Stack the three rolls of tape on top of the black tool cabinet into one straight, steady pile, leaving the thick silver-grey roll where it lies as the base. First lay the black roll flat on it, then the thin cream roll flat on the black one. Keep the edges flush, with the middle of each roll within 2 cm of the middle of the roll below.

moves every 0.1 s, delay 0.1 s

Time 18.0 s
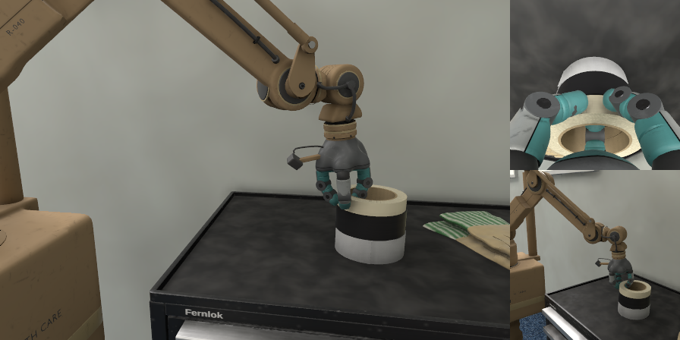C514 R543559433512599504519494598024t500480617i518511619m478513620e450454401

R499496500t500481502i514508500m490506499
R499489500t500483502i514508501m489507500
R498480499t500486501i512507501m489506500
R496470498t500489501i511506501m489506501
R488465495t500491500i509505500m491505500
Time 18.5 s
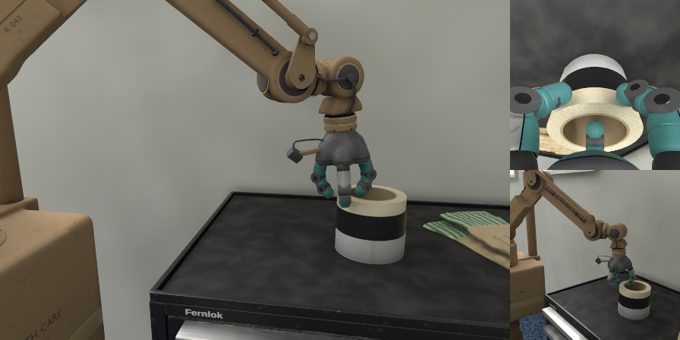C514 R543555433512599504519494598055t500461619i532518619m468519619e448452400

R475465491t500495500
R466471488t500497500i504502500
R463481487
R469492489
R478500492
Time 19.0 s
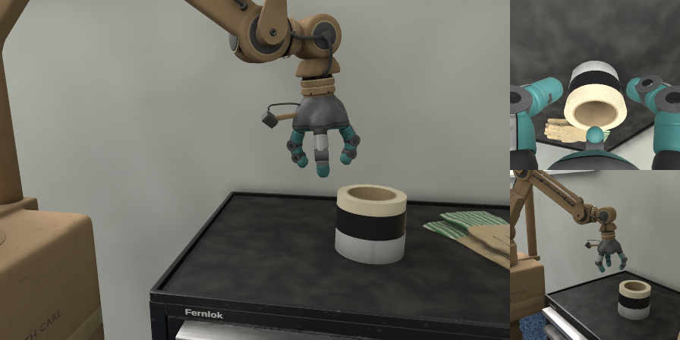C514 R530539428512599504519494598073t500453619i540523619m459523619e433439395

R487502495500500501500
R494502498
hold
hold
hold
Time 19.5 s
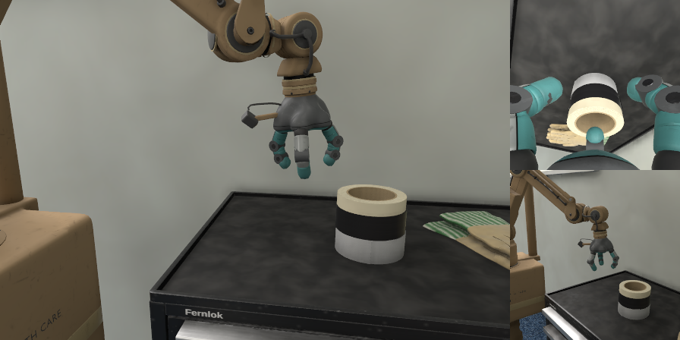C514 R523539426511599504519494598074t500453619i541523619m459524619e429436394

R500499500
hold
hold
hold
hold
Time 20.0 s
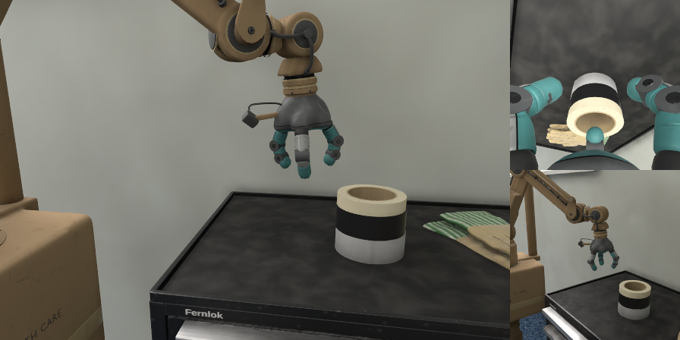C514 R523539426511599504519494598074t500453619i541523619m459524619e429436394

hold
hold
hold
hold
hold
